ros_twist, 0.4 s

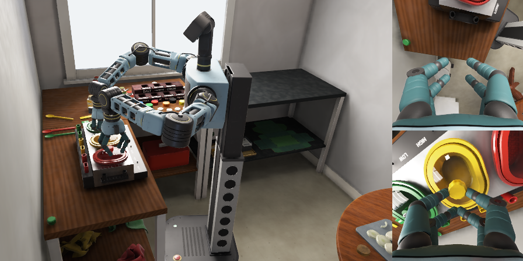R 527 -69 159, 2 0 -100, 22 97 0, 24, tips 19 -20 129, 19 20 130, -19 5 125, -19 -6 125. L 418 281 278, -1 0 -100, -90 -43 1, 31, tips 18 23 131, 19 -24 131, -19 -23 131, -19 23 131. Base. Camera 258 1417 1013, -12 -86 -49, -99 10 6

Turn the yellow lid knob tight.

right_twist: {linear: {x: 0.000, y: 0.000, z: 0.000}, angular: {x: 0.00, y: 0.00, z: 0.00}}
right_gripper: {position: 0.043}
right_thumb: {thumb_x: 0.000, thumb_y: -0.041, thumb_z: 0.006}
right_index: {index_x: 0.001, index_y: 0.045, index_z: 0.008}
right_middle: {middle_x: 0.000, middle_y: 0.058, middle_z: 0.018}
right_ring: {ring_x: 0.000, ring_y: -0.056, ring_z: 0.017}
left_twist: {linear: {x: 0.000, y: 0.000, z: 0.000}, angular: {x: 0.00, y: 0.00, z: 0.00}}
left_gripper: {position: 0.031}
left_thumb: {thumb_x: 0.000, thumb_y: 0.000, thumb_z: 0.000}
left_index: {index_x: 0.000, index_y: 0.000, index_z: 0.000}
left_middle: {middle_x: 0.000, middle_y: 0.000, middle_z: 0.000}
left_ring: {ring_x: 0.000, ring_y: 0.000, ring_z: 0.000}
cmd_vel: {linear: {x: 0.000, y: 0.000}, angular: {z: 0.000}}
